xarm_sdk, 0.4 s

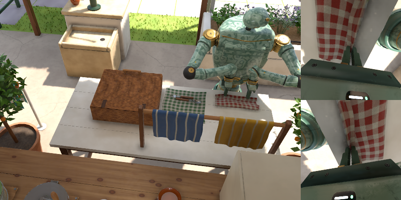R 295 -80 22, 18 0 -98, 98 0 17, 7. L 299 80 21, 17 0 -99, -99 -1 -17, 7. Base. Camera 1772 -419 1474, -68 -10 -73, -14 99 0
right.set_servo_cartesian([294.9, -80.4, 22.5, 169.9, -0.2, 89.9])
right.set_gripper_position(53)
left.set_servo_cartesian([298.6, 80.5, 20.9, -170.3, -0.1, -89.6])
left.set_gripper_position(57)
base.move(0.0, 0.0, 0.0)

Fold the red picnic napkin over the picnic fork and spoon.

right.set_servo_cartesian([292.1, -80.6, 21.1, 170.0, -0.1, 89.9])
right.set_gripper_position(55)
left.set_servo_cartesian([296.2, 80.9, 20.0, -170.4, 0.0, -89.6])
left.set_gripper_position(58)
base.move(0.1, 0.2, 0.0)
